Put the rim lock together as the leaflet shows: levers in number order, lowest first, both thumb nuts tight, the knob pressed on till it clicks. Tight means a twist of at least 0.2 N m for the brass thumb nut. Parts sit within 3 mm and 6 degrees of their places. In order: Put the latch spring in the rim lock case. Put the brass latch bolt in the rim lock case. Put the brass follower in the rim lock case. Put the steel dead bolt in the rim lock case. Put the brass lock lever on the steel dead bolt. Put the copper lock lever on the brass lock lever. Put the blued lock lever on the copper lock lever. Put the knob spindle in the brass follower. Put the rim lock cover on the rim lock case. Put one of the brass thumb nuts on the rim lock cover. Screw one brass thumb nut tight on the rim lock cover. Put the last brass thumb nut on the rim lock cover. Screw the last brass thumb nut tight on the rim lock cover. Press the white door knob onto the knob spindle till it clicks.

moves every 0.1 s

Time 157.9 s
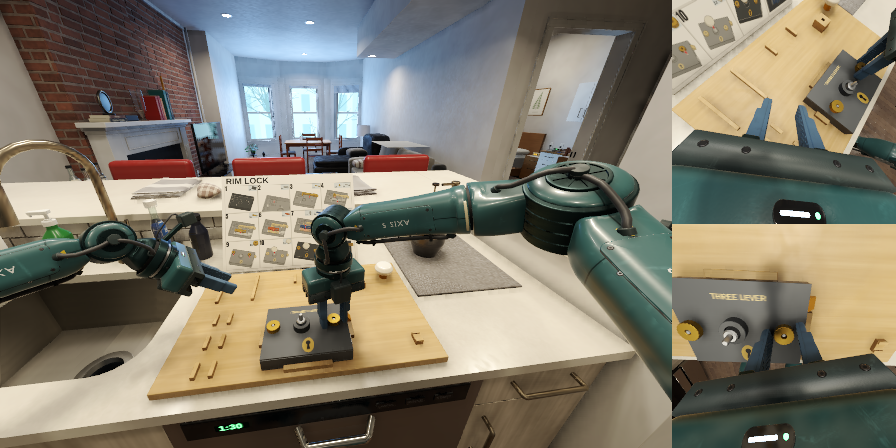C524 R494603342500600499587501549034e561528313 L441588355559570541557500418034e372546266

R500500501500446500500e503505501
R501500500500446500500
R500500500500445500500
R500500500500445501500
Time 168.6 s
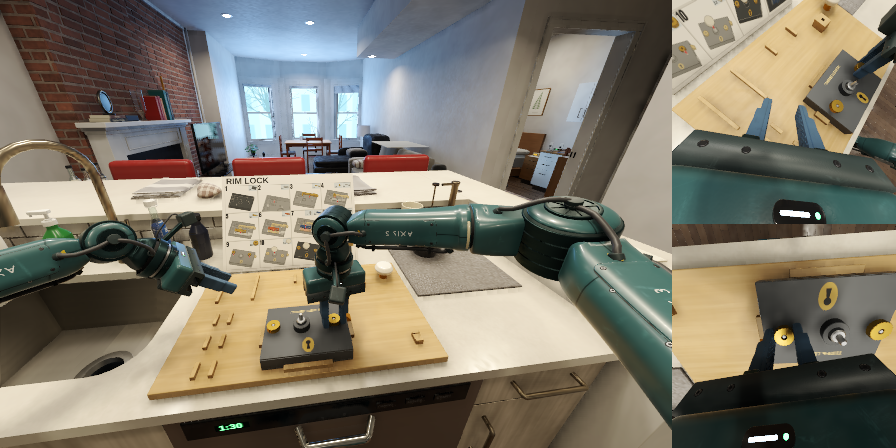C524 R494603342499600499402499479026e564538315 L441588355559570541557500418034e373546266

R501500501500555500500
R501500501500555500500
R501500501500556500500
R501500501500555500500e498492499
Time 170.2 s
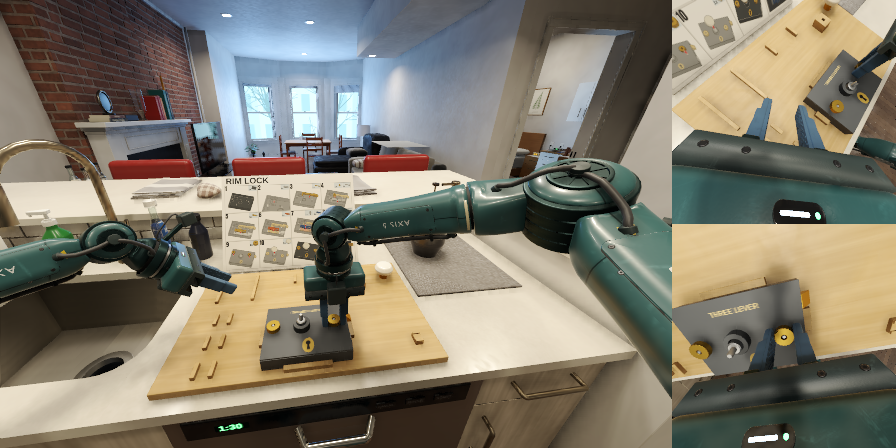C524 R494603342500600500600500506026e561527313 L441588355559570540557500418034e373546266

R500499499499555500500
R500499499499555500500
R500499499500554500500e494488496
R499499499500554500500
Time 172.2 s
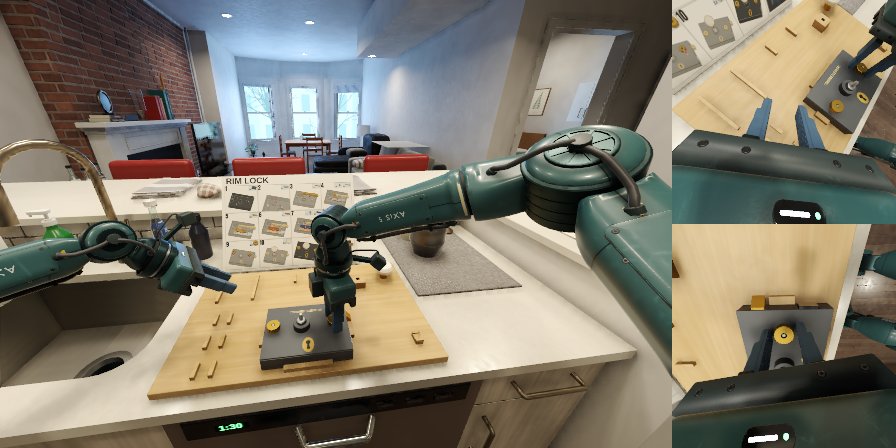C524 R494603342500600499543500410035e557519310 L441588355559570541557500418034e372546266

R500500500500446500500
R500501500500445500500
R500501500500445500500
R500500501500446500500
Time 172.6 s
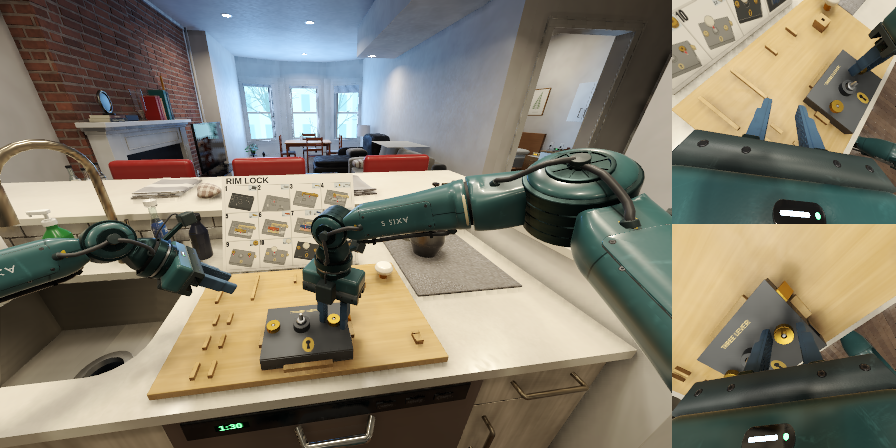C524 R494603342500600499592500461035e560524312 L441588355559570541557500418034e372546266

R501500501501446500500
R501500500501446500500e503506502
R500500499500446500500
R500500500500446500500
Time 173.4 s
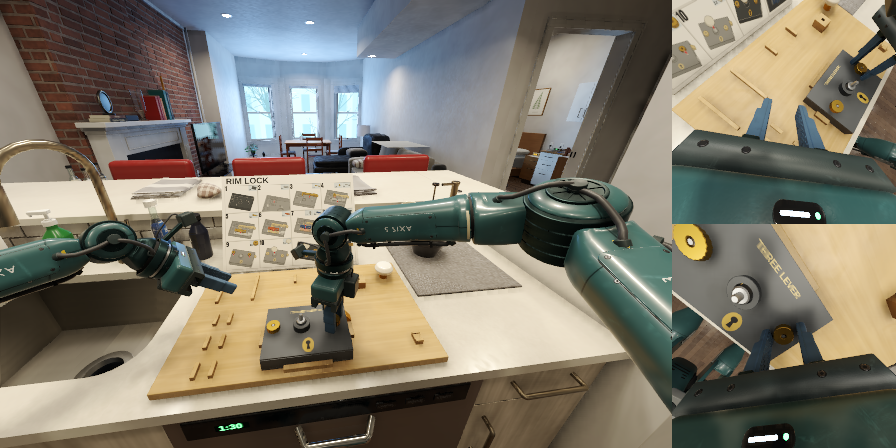C524 R494603342500600499522501598035e563532314 L441588355559570541557500418034e372546266

R500500500500446500500
R500500500500446500500
R500500500500446500500
R500500500500446500500
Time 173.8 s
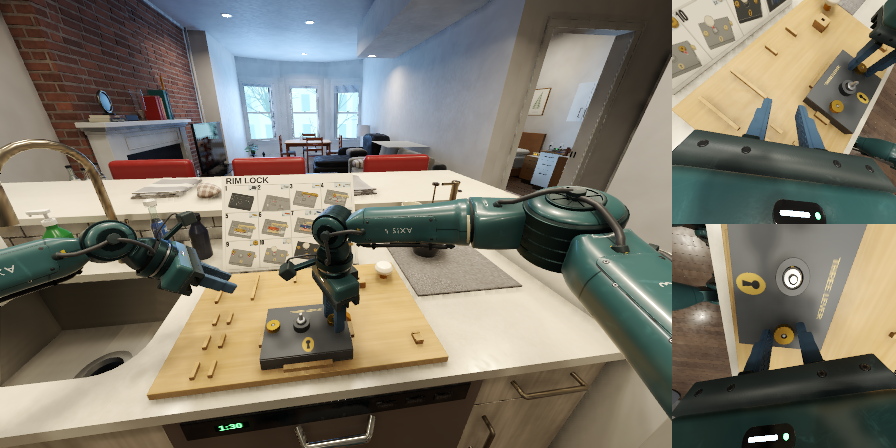C524 R494603342500600499444500583035e564535314 L441588355559570541557500418034e372546266

R500500500500446500500e500503501
R500500500500445500500
R500500500500445500500
R500501500500446500500
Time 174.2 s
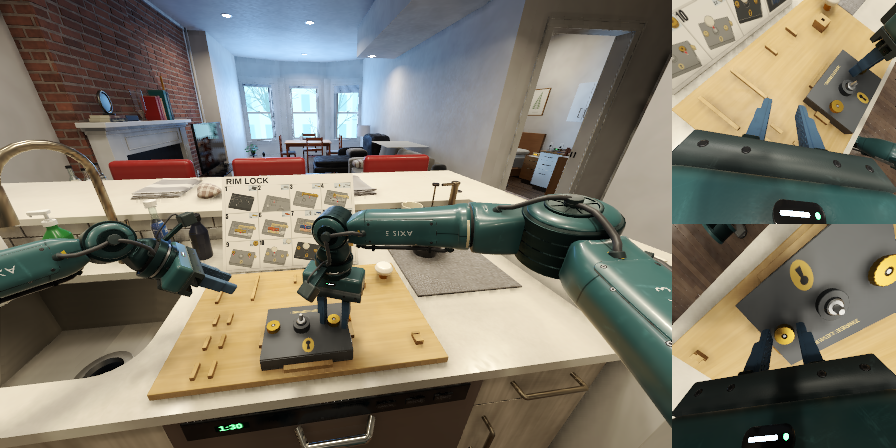C524 R494603342500600499401500515035e564537315 L441588355559570541557500418034e372546266

R500500500500446500500
R500500500500446500500
R500500500500446500500
R500500500500445500500e500501500
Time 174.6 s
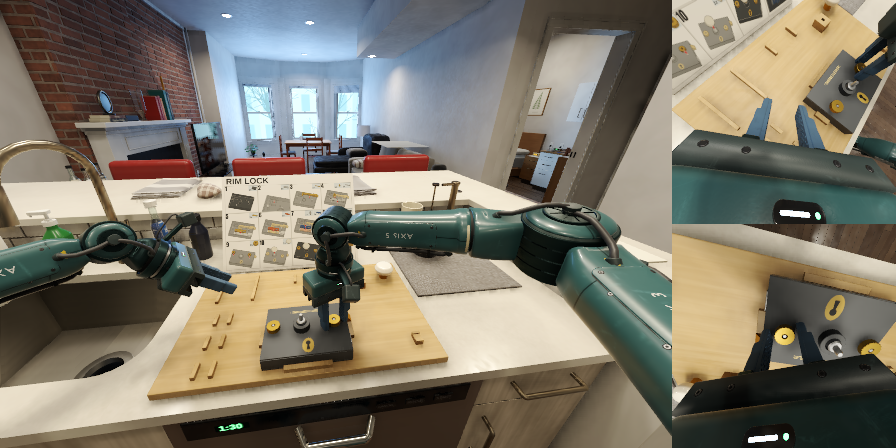C524 R494603342500600499422499438035e565540315 L441588355559570541557500418034e372546266

R500500500500458500500
R500500500500480500500
hold
R500500500
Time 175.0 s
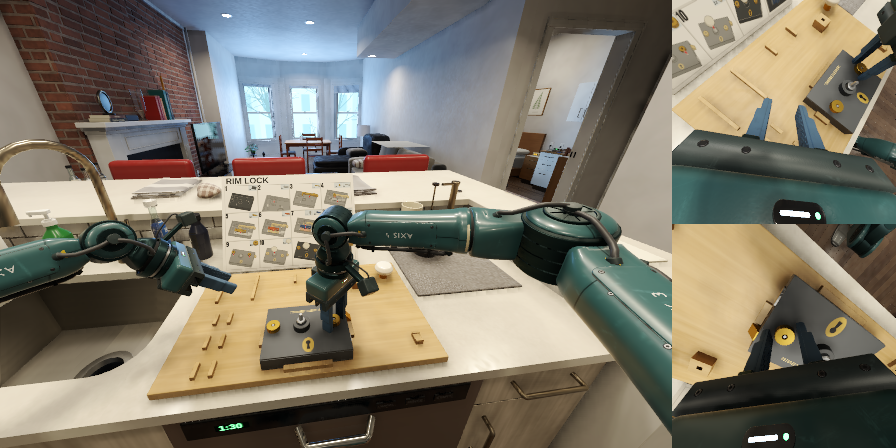C524 R494603342500600499442499418035e565540315 L441588355559570541557500418034e372546266

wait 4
R500500499
hold
hold
hold
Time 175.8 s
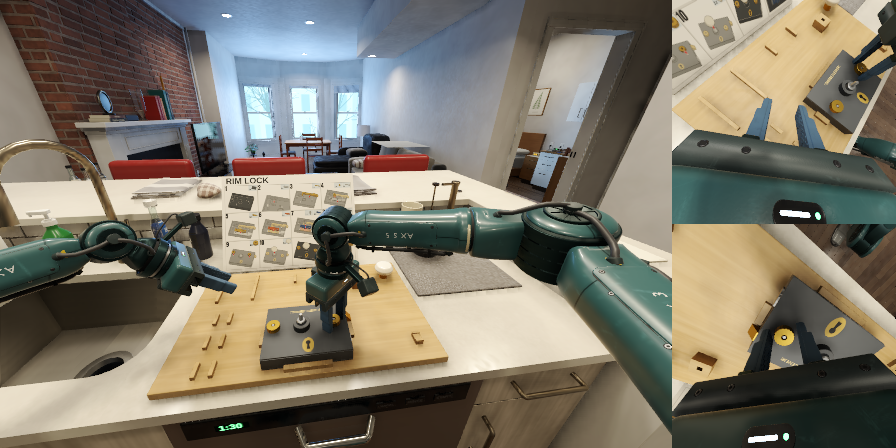C524 R494603342500600499442499419035e565540315 L441588355559570541557500418034e372546266

R500500500500500500492
hold
R500500500500500500492
hold
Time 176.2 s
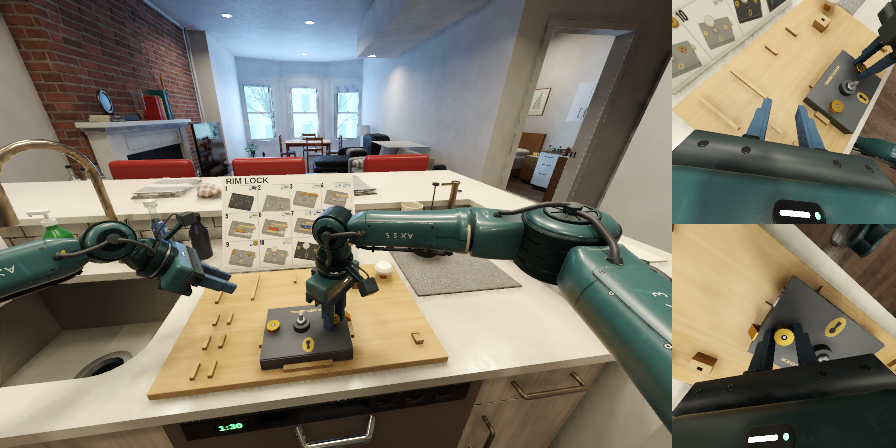C524 R494603342500600499442499419027e565540315 L441588355559570541557500418034e372546266

hold
R500500500500500500492
R500500500500511500500
R500500500500532500500
R500500500500547500500
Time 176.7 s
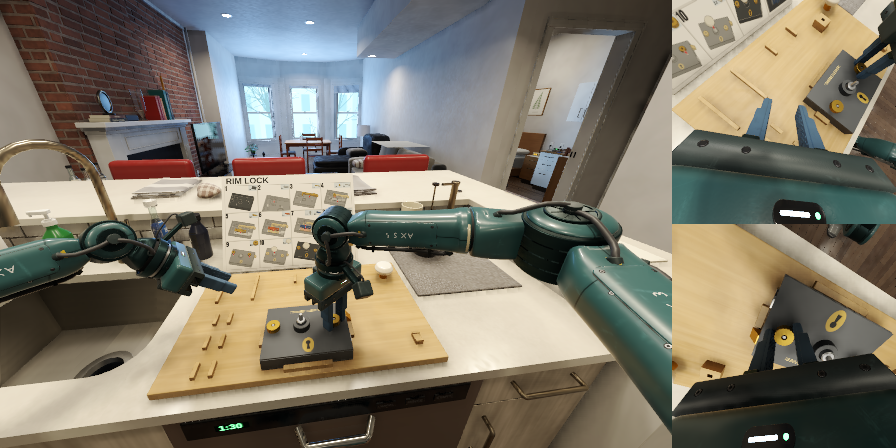C524 R494603342499600499425499433026e565539315 L441588355559570541557500418034e372546266

R500500500500552500500
R500500501500552500500
R500500501500552500500e499493499
R500500501500552500500
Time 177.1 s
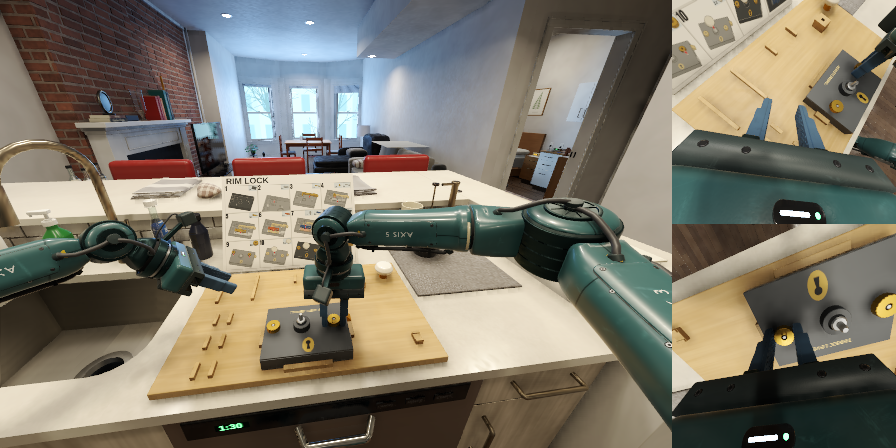C524 R494603342499600499400499496026e564538315 L441588355559570541557500418034e372546266

R501500501500552500500
R501500501500552500500
R501500501500552500500e498493499
R501500500500552500500
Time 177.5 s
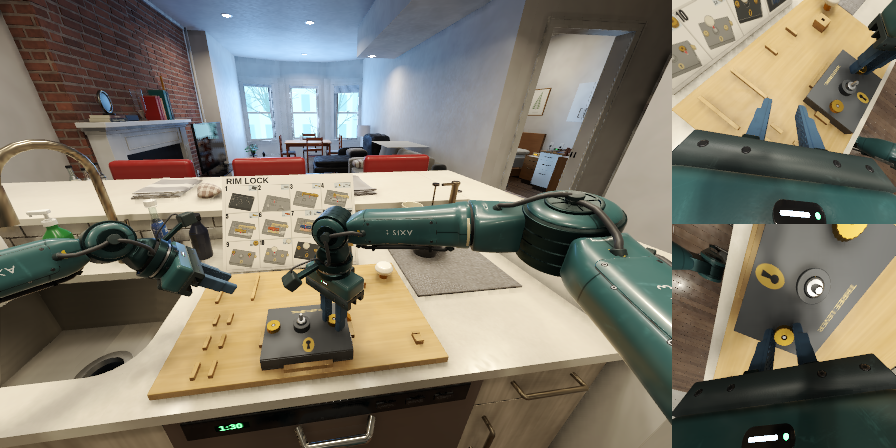C524 R494603342499600499433500574026e564535315 L441588355559570541557500418034e373546266

R501500500500552500500
R501499500500552500500
R501499500500552500500
R501499500499552500500e498491498
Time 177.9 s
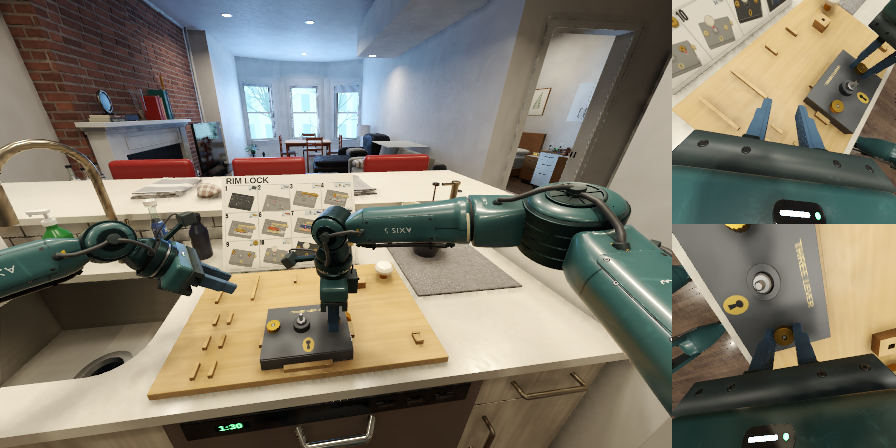C524 R494603342499600500496500600026e563533314 L441588355559570540557500418034e373546266

R501499499499552500500
R501499499500552500500
R501499499500552500500
R501499499499552500500
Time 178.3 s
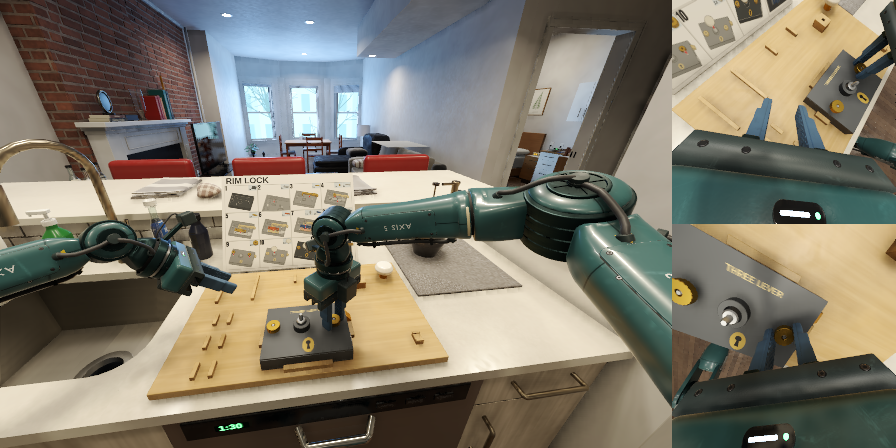C524 R494603342499600500575501567026e562530313 L441588355559570541557500418034e373546266

R501499499499552500500e496490498
R501499498499552500500
R500499498499552500500
R500499498499551500500
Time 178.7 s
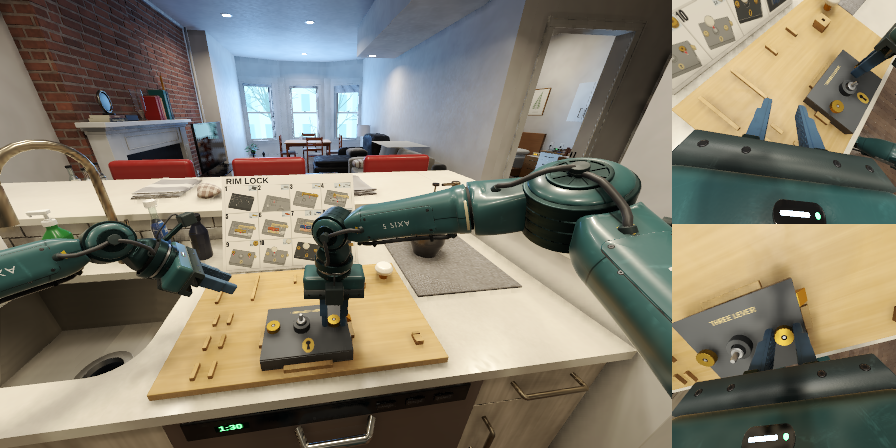C524 R494604342500600500600500494026e561526312 L441589355559570540557500418034e373546266

R500499498499551500500
R499499498500552500500e494488496
R499499498500553500500
R500499500500541500500
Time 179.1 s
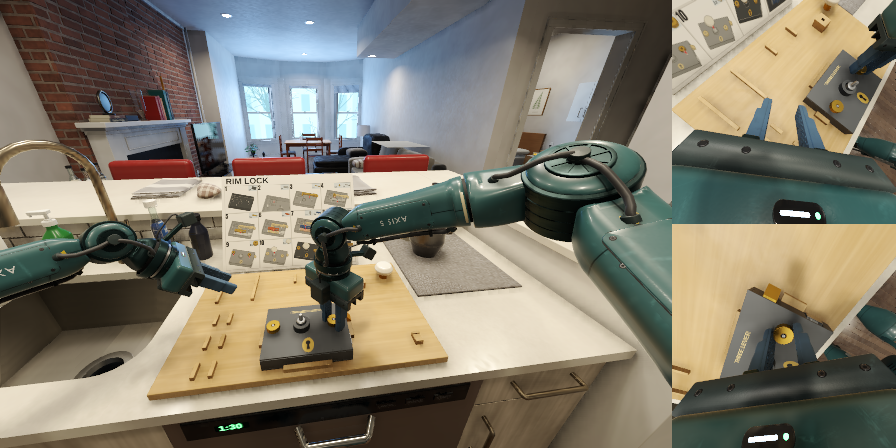C524 R494603342500600500567500426026e558522311 L441588355559570541557500418034e373546266

R500499500500520500500
R500499500
hold
R500499500500500500492
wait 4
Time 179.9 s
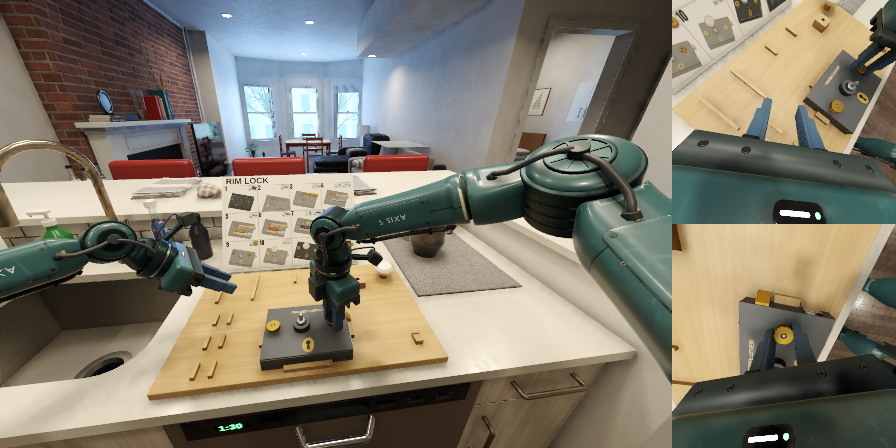C524 R494603342500600500553500415024e558521311 L441588355559570541557500418034e372546266

R500498500500511501500
R500498500500520501500
R500498500500516500500
hold
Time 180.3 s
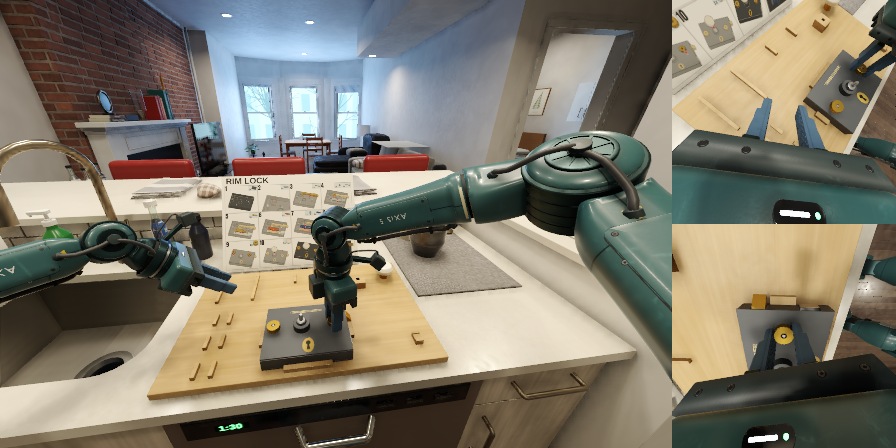C524 R494603342500600500537500407024e557520310 L441588355559570541557500418034e372546266

hold
R500498500500502500538
hold
hold
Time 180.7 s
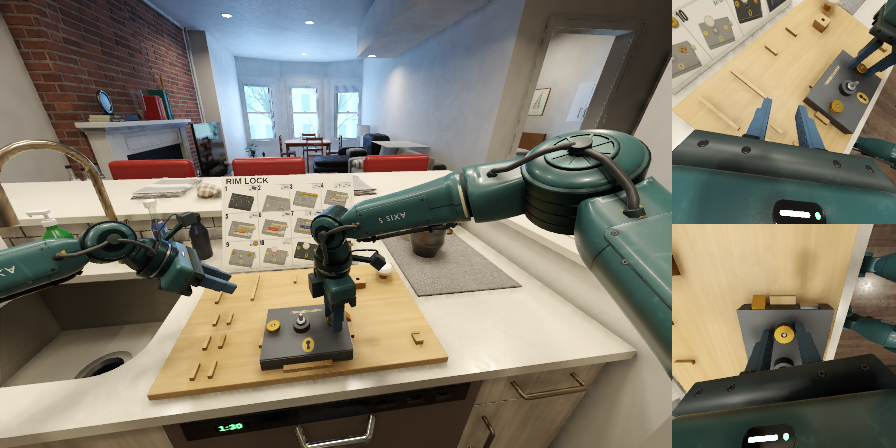C524 R494603342500600500535500406037e557520311 L441588355559570541557500418034e372546266

hold
hold
hold
R500501500500496500500
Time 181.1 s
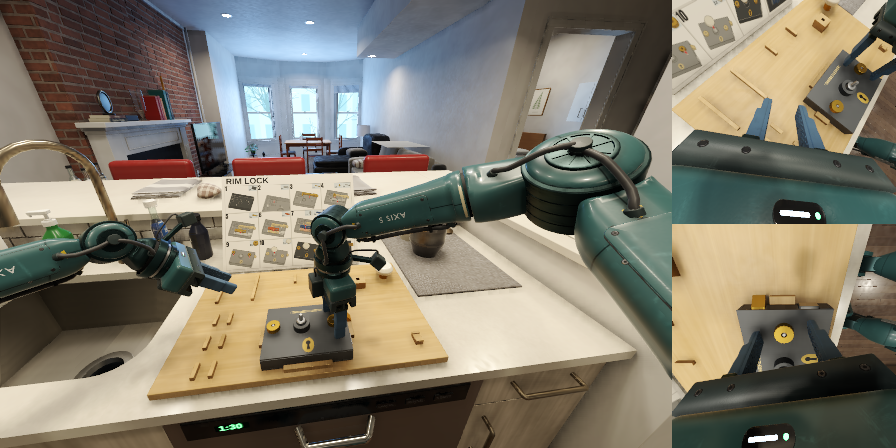C524 R494603342500600500535500406062e557520310 L441588355559570541557500418034e372546266

R500501500500479500500
R501500500500460500500
R501500500500452500500
R500500500500451500500
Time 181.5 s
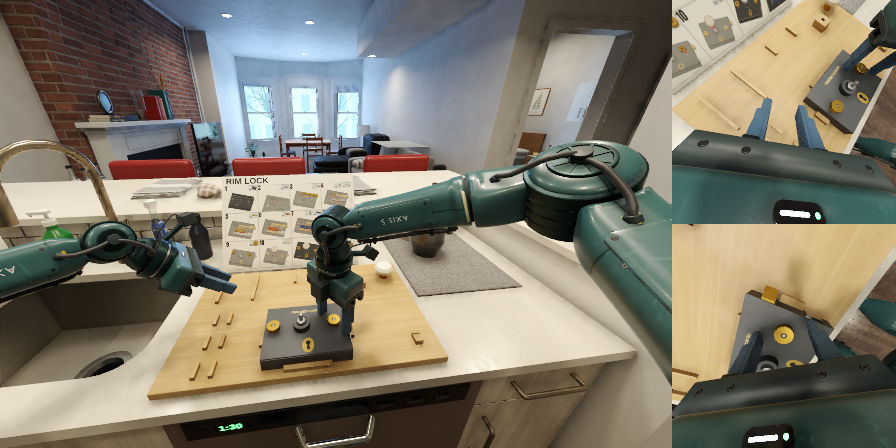C524 R494603342500600499575500434062e559523312 L441588355559570541557500418034e372546266

R500501500500450500500
R500500500500450500500e503507502
R500500500500450500500
R500500500501451500500
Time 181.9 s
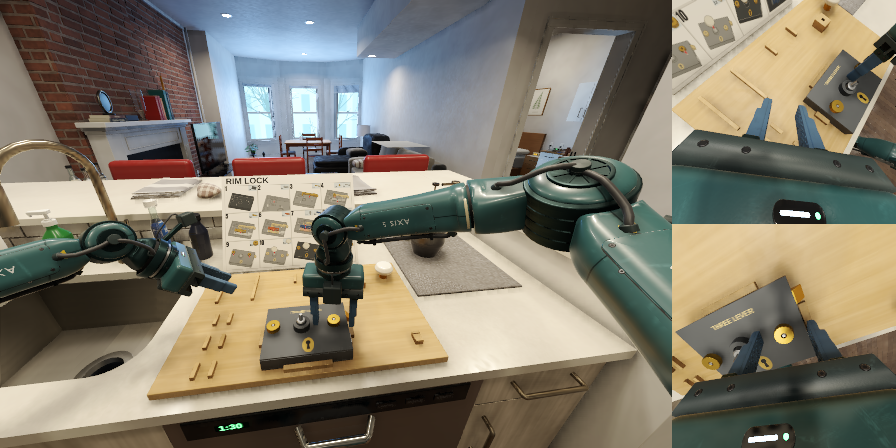C524 R494603342500600499600500504062e561527313 L441588355559570541557500418034e372546266

R500500500500451500500
R500500500500450500500
R500500500500450500500
R501500500500450500500e502504501
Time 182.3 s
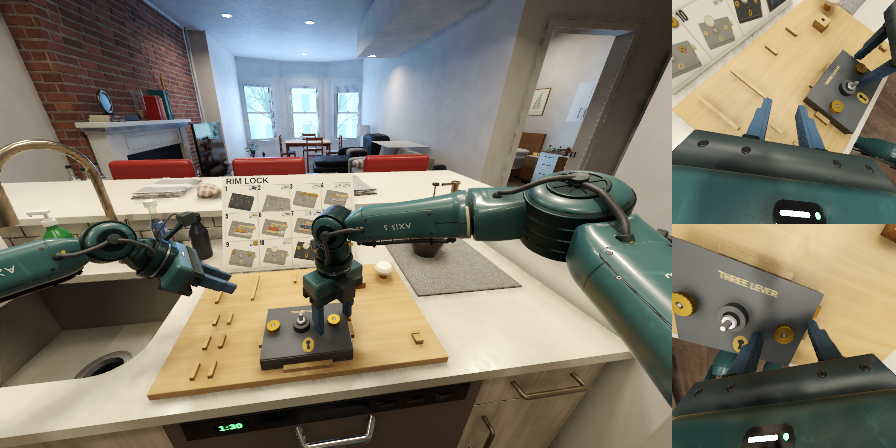C524 R494603342500600499570501571062e562531314 L441588355559570541557500418034e372546266

R500500500500451500500
R500501500500451500500
R500501500500450500500
R500500500500450500500
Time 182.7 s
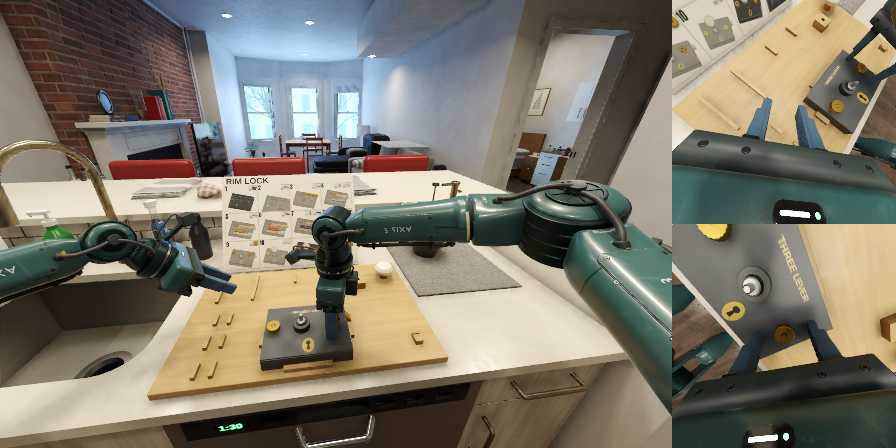C524 R494603342500600499503501600062e563533314 L441589355559570541557500418034e372546266

R500500500500450500500
R500498500500454500500
R501489501500472501500
R501480501500492501500
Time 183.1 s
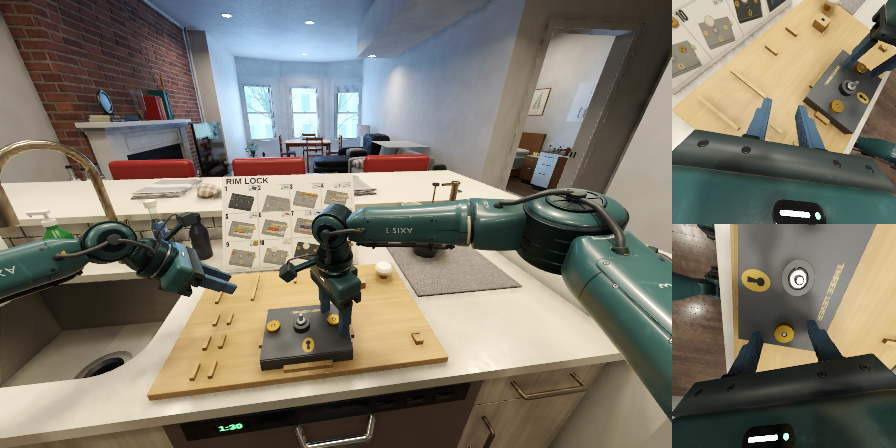C524 R495601342499600499444500583062e564535314 L441589355559570541557500418034e372546266

R505477506501505503500e510488495
R509480512501511507500e516492495
R512488515501514509500e520497495
R513495516501515509500
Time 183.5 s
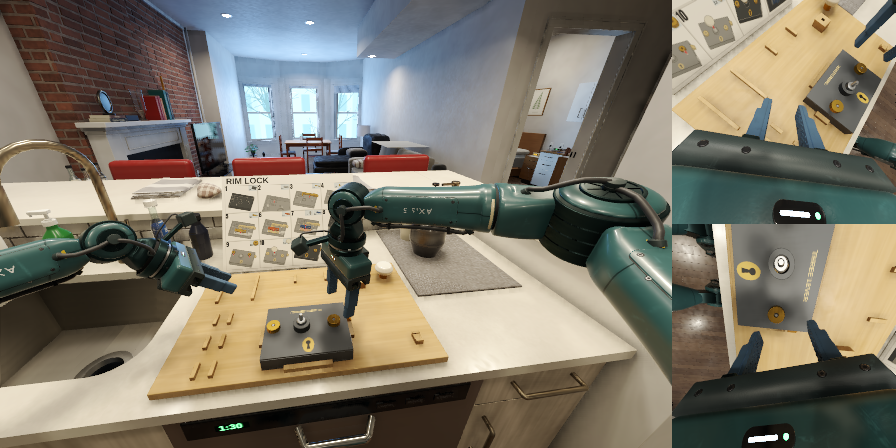C524 R498593346491600501456495589062e570532312 L441588355559570541557500418034e372546266

R512498516501515509500
R512499517501516509500
R513499517502516509500
R513499517502515509500
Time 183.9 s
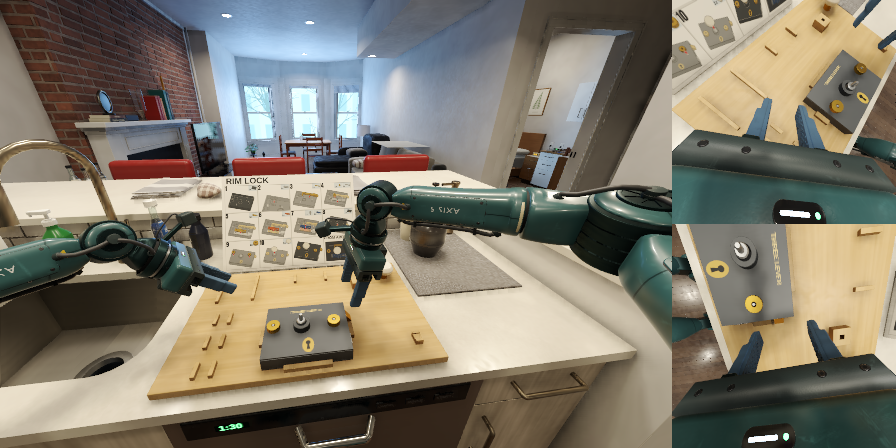C524 R503592354478597507479488597062e579534310 L441588355559570541557500418034e372546266

R513498517501515508500
R513498518501515508500
R513498518502515509500
R513498517502515509500
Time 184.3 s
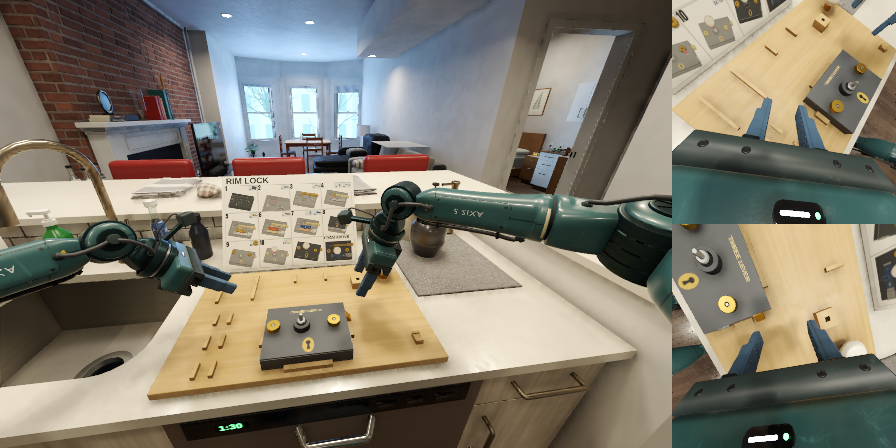C524 R509591361468594515504485599062e587536307 L441588355559570541557500418034e373546266

R513498517502515509500
R513498518502515509500
R514498518501515509500
R514498517501515509500
